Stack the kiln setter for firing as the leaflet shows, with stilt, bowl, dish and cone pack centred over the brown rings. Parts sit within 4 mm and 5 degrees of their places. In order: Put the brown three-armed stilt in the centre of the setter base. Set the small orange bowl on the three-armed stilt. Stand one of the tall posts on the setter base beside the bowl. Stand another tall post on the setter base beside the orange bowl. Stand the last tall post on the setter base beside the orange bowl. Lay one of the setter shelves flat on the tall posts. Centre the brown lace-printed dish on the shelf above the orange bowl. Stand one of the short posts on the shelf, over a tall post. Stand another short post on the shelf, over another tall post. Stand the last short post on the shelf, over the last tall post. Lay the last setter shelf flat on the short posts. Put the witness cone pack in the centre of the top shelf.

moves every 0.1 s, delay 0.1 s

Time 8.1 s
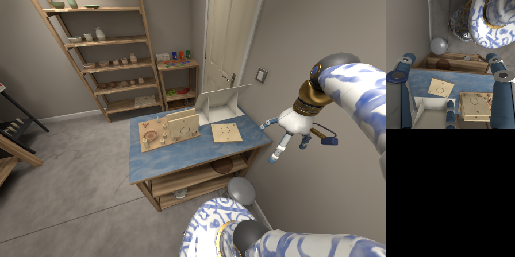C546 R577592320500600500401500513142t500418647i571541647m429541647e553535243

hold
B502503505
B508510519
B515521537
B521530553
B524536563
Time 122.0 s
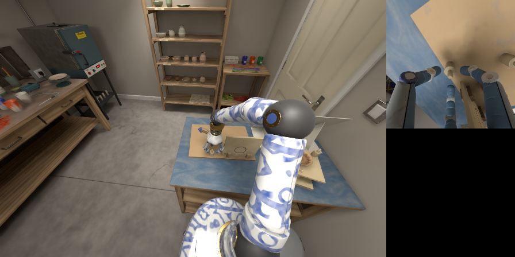C546 R531663365500600500588500547044t500470647i526515647m474515647e554551305

R500516500
R500509500
hold
hold
Rt500504500i497498500m504498500
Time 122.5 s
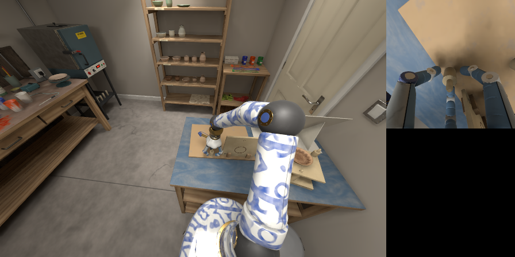C546 R531671365500600500588500547044t500470647i526515647m474515647e554554309

Rt500506500i495497500m505497500
Rt500506500m506497500
Rt500506500i495497500m506496500
Rt500506500i495497500m506496500
Rt500506500i495497500m506496500
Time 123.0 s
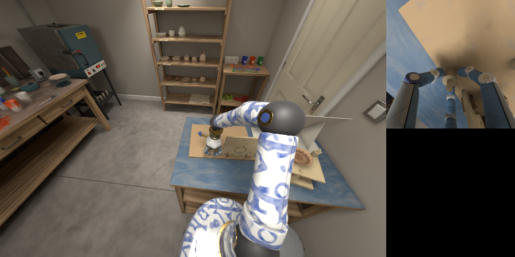C546 R531671365500600500588500547029t500478647i520511647m481511647e554554309

Rt500501500i495497500m502499499
Rt500500499i495497499
Rt500508497i492496496m510493495
Rt500515494i487493492m518489491
Rt500515494i486493492m518489491
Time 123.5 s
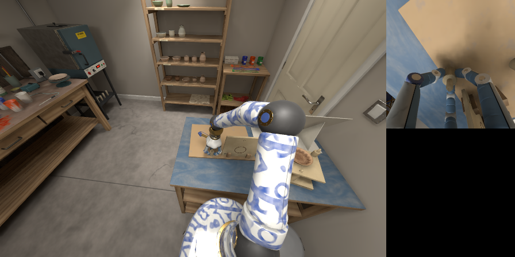C546 R531671365500600500588500547023t500480647i516509647m483510647e554554309

hold
Ri486492493
Rm516488491
hold
R500498499
R500488496500498500500
R501477491501496499500e503486482
R505472479504491499500
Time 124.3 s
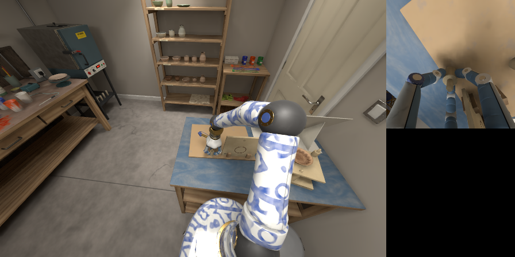C546 R531669365500600500588500548022t500481647i516509646m484511647e554553308

R512473469506487498500
R523476465506484497500i485492492m517487490
R533477466505483497500t500516493i483491491m519486489
R541479472503484498500t500517491i481490489m520485487
R547479477502486498500t500518491m521484486
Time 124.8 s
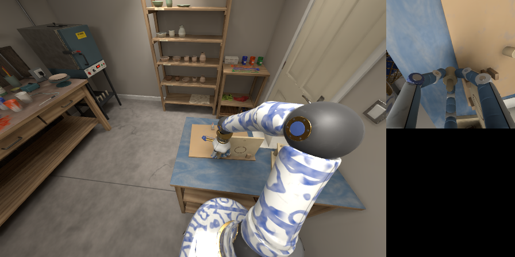C546 R540656350503599510574491566022t500481647i516509646m484511647e554540285

R550480483500488498500
R552481487499490498500m521484487
R554482491498491499500
R555483494497492499500
R556485497496493499500
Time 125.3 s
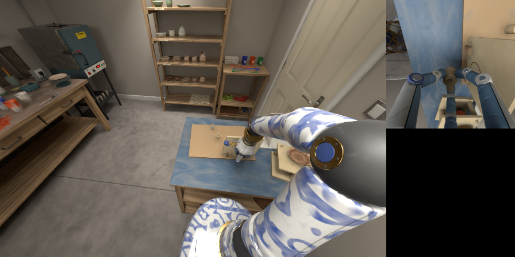C546 R566645342503599512558489580021t500481647i515509646m484511647e552535270

R555487500496494500500
R555489505496494500500
R555491510496494500500e537512513
R555494515496495500500e542517517
R553496520496495500500e541521520
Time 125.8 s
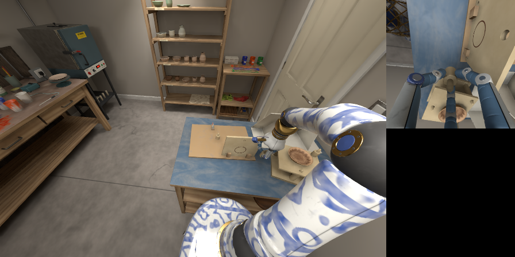C546 R595639342501600505548495587021t500481647i515509646m484511647e566539273

R550498525497495499500e538524524
R548500529498495499500
R546503531499496499500
R543504531500496499500
R535503528500497499500
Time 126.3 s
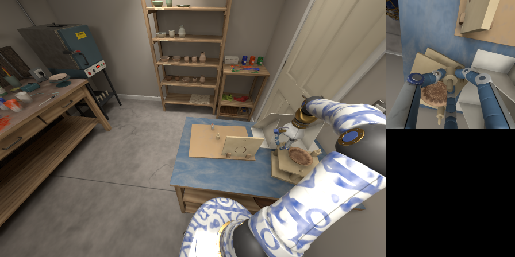C546 R621638355500600499541501591021t500481647i515509646m484511647e586553286

R525502522500498499500
R513501513
hold
Rt500513494i487493493m515486491
hold
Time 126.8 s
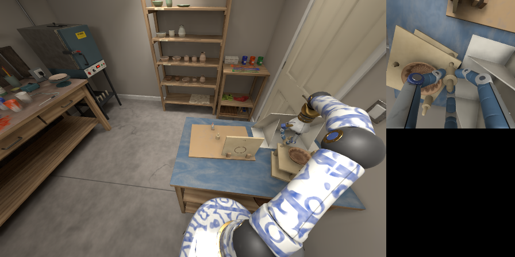C546 R633639364500600499538501593021t500481647i515509646m484511647e593563295

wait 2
R499500500
hold
R499500500
R499500500
hold
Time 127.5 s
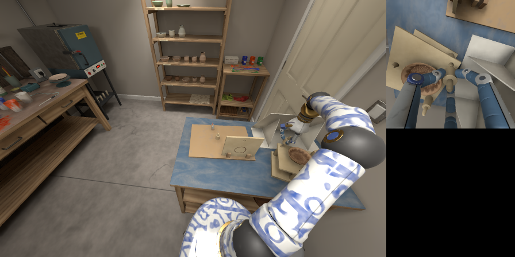C546 R633639364501600499538501593022t500481647i515509646m483510647e593563295

hold
R500505501
R500511501
R499513501
R499512500
R500510500
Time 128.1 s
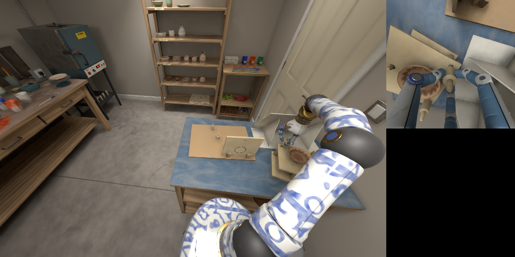C546 R632643364501600499538501593022t500481647i515509646m483510647e593564295

R500509500
R500509500
R500508500
R500505500
Rt499514494i488492493
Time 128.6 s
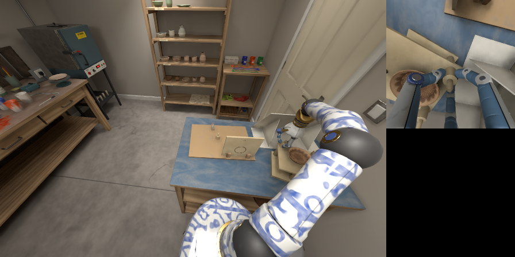C546 R632648364501600499538500593022t500481647i515509646m483510647e594565296

Rt499515493i486491492m518485489
Rt499516492i484490490m520484487
Rt499518491i482489489m521483486
R500501500t499518491
R500500500t499514494i486492493m516487491
Rt500505499i495497498m506496498
Rt500499500i501500500m499500500
Rt500499500i501501500m499500500
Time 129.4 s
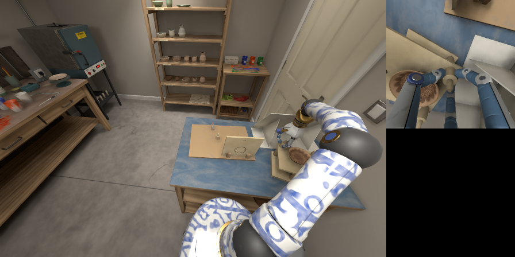C546 R632648364501600499538500593024t500480647i516509647m482511648e594565296

Rt500498499i501501499m499501499
Rt500498499i502501499m498501499
R500500500499500500500t500495500i505503500m495503500
Rt500493500i507504501m493504500
Rm495503500
hold
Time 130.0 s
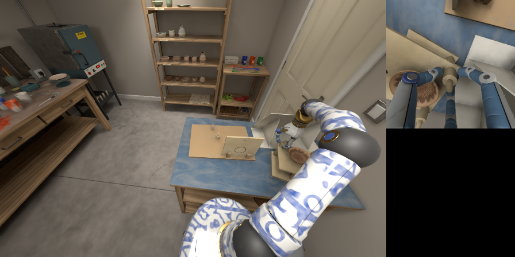C546 R632648364501600498538501593038t500472647i522513646m476514647e594565296

Ri502501500m499500500
hold
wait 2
R500485500
R499471500
R494466502501500500500
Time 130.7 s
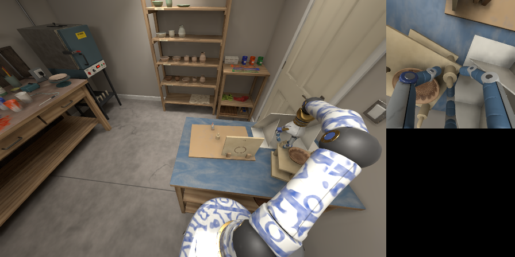C546 R632644364501600498538501593042t500471647i525514647m475515647e593565296

R487469506502501500500t500499500i502501500m499501500
R474475513503503501500e489489498
R461482518503504501500e486489500
R453489521503504501500
R451495522503504500500
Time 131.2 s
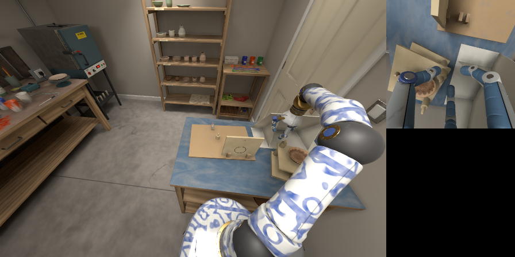C546 R620631370500600503542497591045t500470647i526515647m474515647e588559295

R450501522502504500500
R450507521500503501500
R450513520500503501500
R452517519499503501500
R453519518499502500500
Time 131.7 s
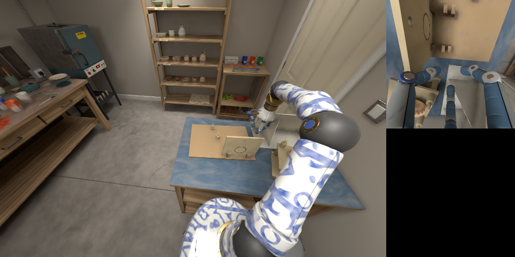C546 R594634381500600504547496588045t500470647i527515647m474516647e578556300

R453522518499502500500
R453523517499502500500e488511520
R454523516498502501500
R455523516
R454523517499501500500
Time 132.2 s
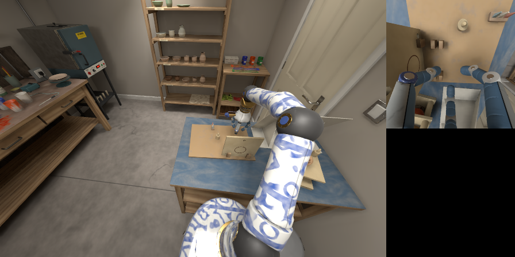C546 R569646391500600501551499586045t500470647i527515647m474516647e570561311

R454522517500501500500
R456520515500502500500
R463515512
R472510509
R485505505
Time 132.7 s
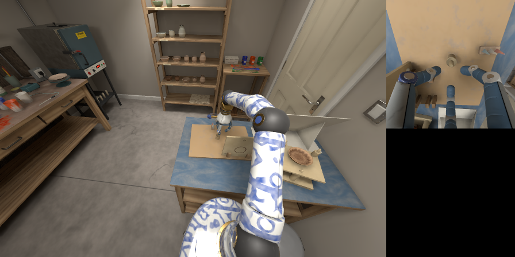C546 R547656398501600500553500585045t500470647i527515647m474516647e560568321

hold
hold
hold
hold
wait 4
R502510499
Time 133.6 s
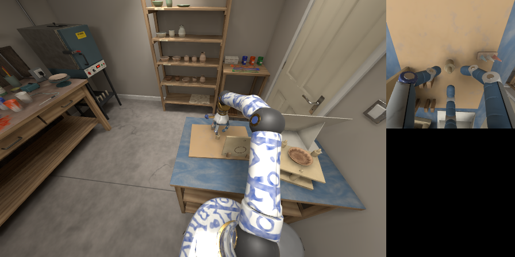C546 R545657399500600501553499585045t500470647i527515647m474516647e558570323

R503520498
R502525499
R500525499
R500522500
R500516500500500500500
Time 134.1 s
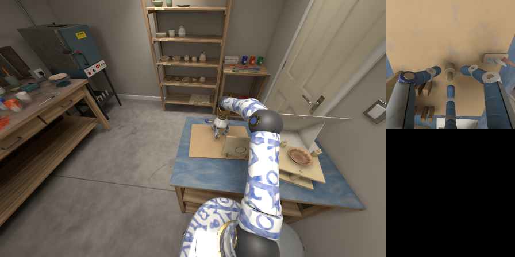C546 R546666399500600500553500585045t500470647i527515647m474516647e558573325

R500509500
hold
hold
Rt500503500i498499500m503498500
Rt500505500i496498500m505497500
Rt500505500m505497500
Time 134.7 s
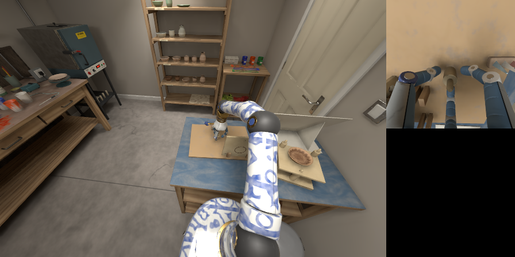C546 R546671399500600500553500585044t500470647i526515647m474515647e558575326

Rt500505500i496497500m505497499
Rt500505500i496497500m505497499
Rt500505500i496497500m505497500
Rt500505500i495498500m504497500
Rt500501500i495498500m500499500
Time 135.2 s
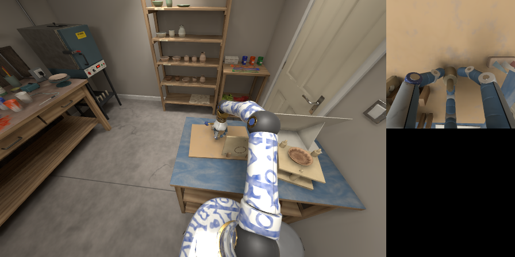C546 R546671399500600500553500585028t500479647i520511647m482511647e558575326

Rt500499500i495498500m499500500
Rt500504498i497498498m505497498
Rt500511496i491494495m513493494
Rt500514494i487492492m517490491
hold
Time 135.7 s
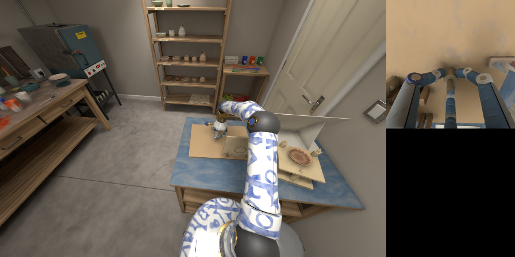C546 R546671399500600500553500585023t500480647i517510646m483510647e558575326

Rt500512495m515490492
hold
hold
R503487498e506495496
R509475497e508488491
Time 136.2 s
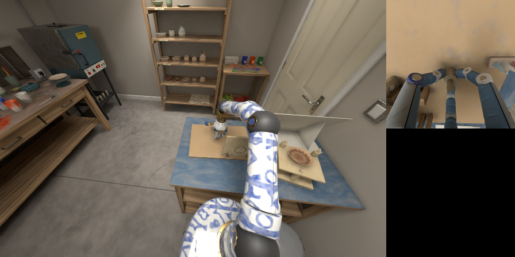C546 R546670399500600500553500585022t500481646i516509646m483510646e558575326

R521467493501499501500e512482485
R531466490501498501500e516479480
R539466487501498501500e519479477
R542468486501498500500t500513494i486492492m516488491e519481477
R544471485501497500500t500515493i484490491m518487489
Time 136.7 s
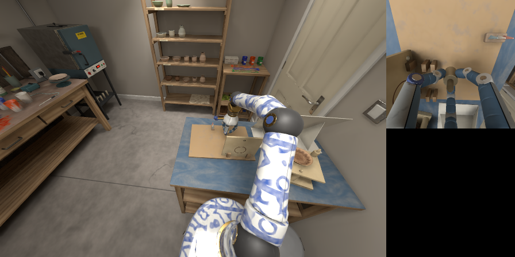C546 R560654394499600502551498586022t500481646i516509646m483510646e565566317

R545472484501497500500t500517492i482489490m520486488
R546473484501497500500t500512495i488493494m514490492
R545474484501498500500
R546476482501498500500
R546478480500497500500t500513494i487492493m515489491
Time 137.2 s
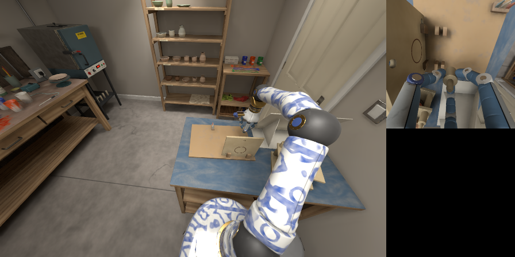C546 R583640386499600505546496589022t500481647i516509646m483510646e574558305

R545481476500497500500t500512494i488493494m514489492
R543485473499497499500
R540491466498497499500
R537498461498497499500e511492475
R533503457498497499500
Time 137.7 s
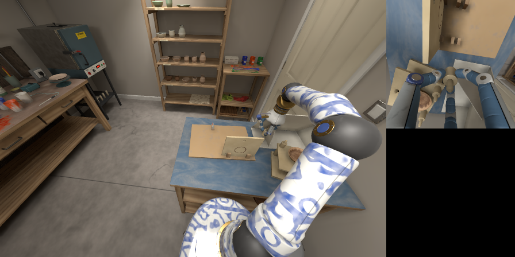C546 R606632371499600504541497591022t500481646i516509646m483510646e580554294

R531506455498498499500
R530507455t500513494i487492493m515489491
R530507456498499500500t500512495i488493494m514490492
R531508455t500514494i486492493m516488491
R530508456499499500500t500512495i488493494m514489492
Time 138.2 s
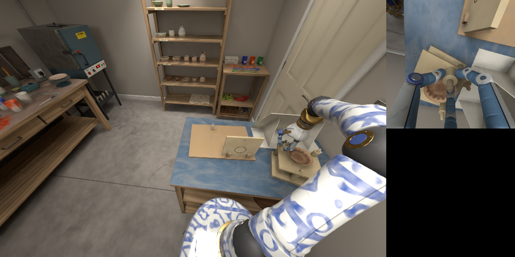C546 R622635347500600501538499592022t500481646i516509646m483510646e583549281

R531507457
R529506459i489493494
R525505466
R519503475
R510502487499500499500
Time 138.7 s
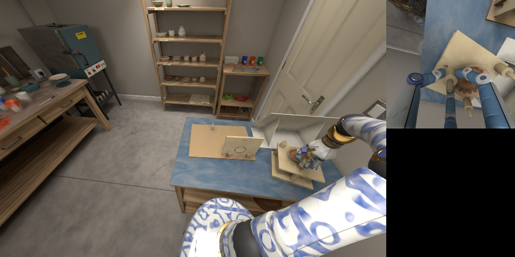C546 R636639327500600501537499593022t500481646i516509646m483510646e585547271

hold
hold
hold
R500505500
R499510500499500500500
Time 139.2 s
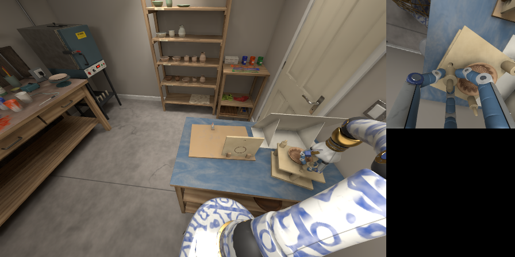C546 R638639325500600500537499593022t500481646i516509646m483510646e586547270

R498512501
R498511501e505503500
R499510500e505503499
R500509499e504503500
R500509500e503502501
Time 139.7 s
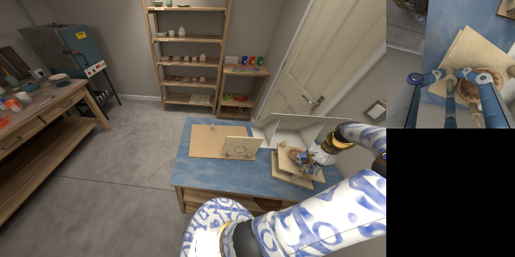C546 R638645325500600500537500593022t500481646i516509646m483510646e588548271

R500508500e503502501
R500505500
hold
hold
Rt499510496i492494496m511492494
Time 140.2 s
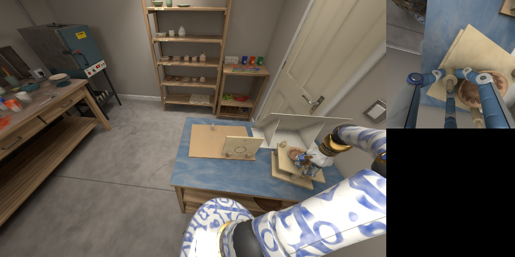C546 R638648325500600500537500593022t500481646i516509646m483509646e589549271

Rt500503499i497498499m504497499
Rt500499500i501500500m499500500
Rt500499500i501501500m499500500
Rt500498500i501501500m499501500
Rt500498500i502501500m498501500
Rt500494500i505503500m495503500
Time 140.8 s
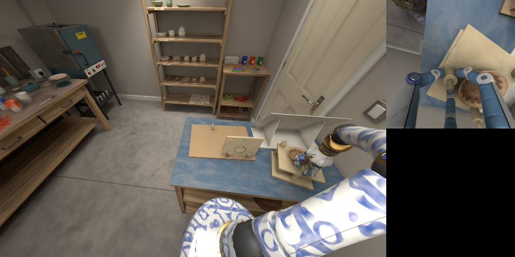C546 R638648325500600500537500593026t500478647i518510646m481511647e589549271

Rt500494500i506504500m494503500
Ri505503500
hold
hold
hold
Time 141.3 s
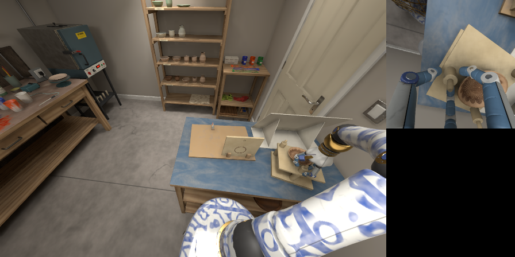C546 R638648325500600500537500593041t500472647i524514646m475514647e589549271

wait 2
R500485500
R499470501
R494465504500499499500
R487470509500497500500t500498499i502501500m498501499
R474476518500495500500
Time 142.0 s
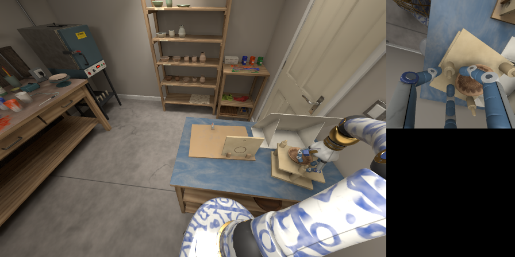C546 R636637326501600500536500593041t500471647i525514646m475514647e585547270

R463482526500493500500t500498500i502501500m498501500
R455485530500492500500
R453487531500492501500
R454488531500492501500
R454488532500492501500e491499509
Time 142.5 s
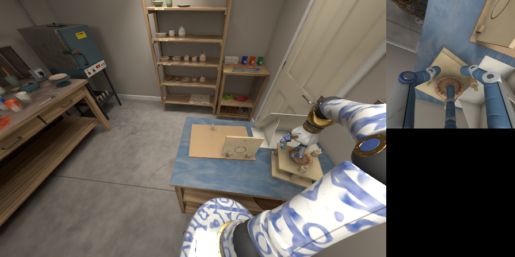C546 R615628340501600500524500597046t500469647i527515646m473515647e576542273

R454489533500492501500e494501511
R455492533500492501500e496502514
R455497534500492501500e497504518
R457503532500493501500e499506519
R465508525501495501500
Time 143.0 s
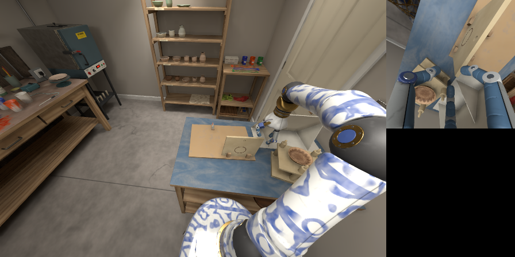C546 R592625357500600499510501599046t500469647i527515646m473515647e572543280

R474510517501497500500
R486507508
R495502502
hold
hold
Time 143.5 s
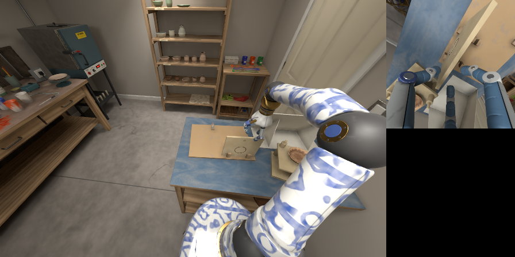C546 R582628363500600500506500600046t500469647i527515646m473515647e572545286

R499508500
R498516499
R498519499
R499520499
R500518500
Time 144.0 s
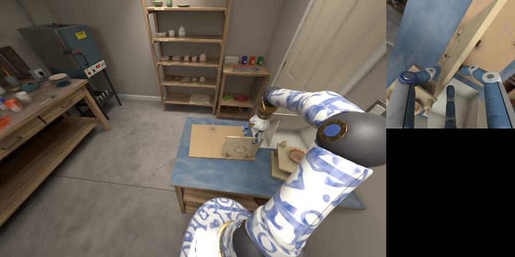C546 R582634363500600500506500600046t500469647i527515646m473515647e572545287

R500516500
R500510500
hold
hold
Rt500503500i498499500m503499500
Rt500505500i496498500m505498500
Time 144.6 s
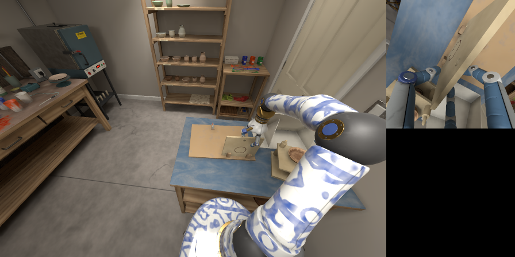C546 R582640363500600500506500600046t500469647i527515646m473515647e574547288

Rt500505500m505497500
Rt500505500i496498500m505497500
Rt500505500i496498500m505497500
Rt500505500i496498500m505497500
Rt500505500i496498500m505497500
